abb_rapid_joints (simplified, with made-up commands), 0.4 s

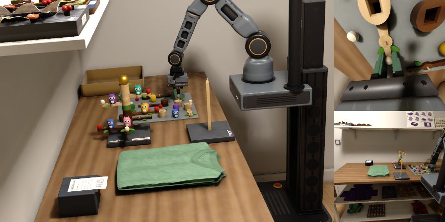R joints 12 34 121 1 25 82, 432 -77 850, 0 1 -100, 100 -8 0, 16. Torso joints 524. Base. Camera 524 2159 1594, -1 -94 -34, -100 4 -8
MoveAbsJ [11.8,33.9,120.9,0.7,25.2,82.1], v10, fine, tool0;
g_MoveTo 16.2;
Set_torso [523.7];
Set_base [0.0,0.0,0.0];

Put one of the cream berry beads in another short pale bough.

MoveAbsJ [11.8,35.7,120.4,0.8,24.1,82.0], v20, fine, tool0;
g_MoveTo 9.2;
